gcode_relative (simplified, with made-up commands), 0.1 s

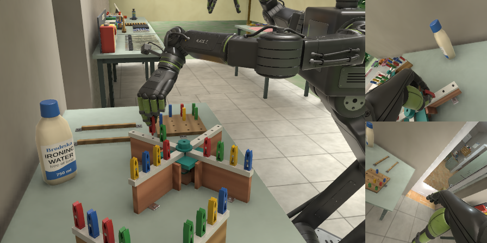R 353 -383 383, 0 0 -100, 100 0 0, 96, tips 15 -12 123, 21 106 124, 4 106 125, -13 107 122, -28 104 102. L 602 251 139, 1 0 -100, -55 -84 -1, 0, tips 15 -37 124, 16 -57 125, 7 -45 63, -10 -42 56, -22 -42 51. Base. Camera 506 1062 464, 1 -93 -38, -100 -2 0

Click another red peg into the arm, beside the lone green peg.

T2 G91 G1 X-0.7 Y0.2 Z-2.0 A1.0 B-1.0 C0.0 S0.0
